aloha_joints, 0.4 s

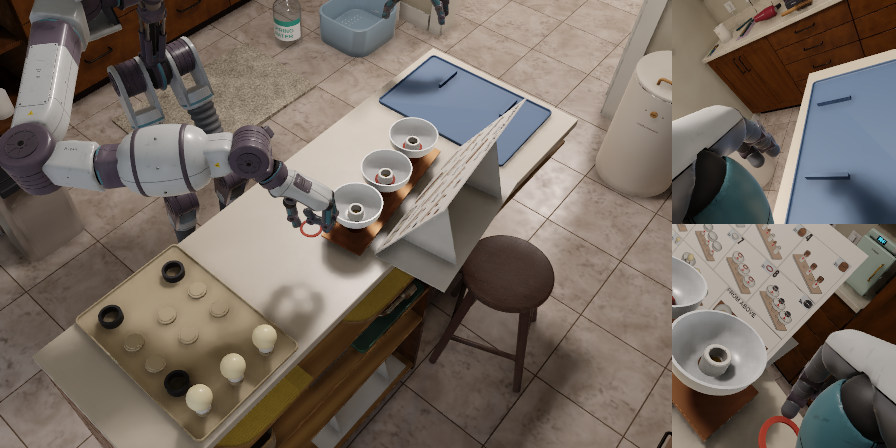R joints 98 38 -77 96 68 -60 20, 791 -42 136, -1 1 -100, 77 64 0, 30, tips 21 22 154, 22 90 155, 9 54 91. L joints 119 119 -94 137 55 -77 66, 382 613 194, 0 0 -100, -70 -71 0, 119, tips 22 22 148, 30 -138 149, 6 -138 150. Torso joints 490. Camera 1558 -551 1267, -50 38 -78, 60 80 0
[2.075, 2.083, -1.649, 2.393, 0.969, -1.348, 1.147, 1.00, 0.022, 0.022, 0.148, 0.030, -0.138, 0.149, 0.006, -0.138, 0.150, 1.704, 0.668, -1.350, 1.681, 1.192, -1.041, 0.343, 0.25, 0.021, 0.022, 0.154, 0.022, 0.090, 0.155, 0.009, 0.054, 0.091, 0.490]

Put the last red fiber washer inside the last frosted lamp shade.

[2.073, 2.083, -1.655, 2.392, 0.965, -1.344, 1.149, 1.00, 0.021, 0.022, 0.147, 0.030, -0.138, 0.149, 0.006, -0.138, 0.150, 1.724, 0.502, -1.372, 1.639, 1.110, -1.083, 0.477, 0.22, 0.021, 0.024, 0.153, 0.022, 0.089, 0.154, 0.009, 0.054, 0.091, 0.491]
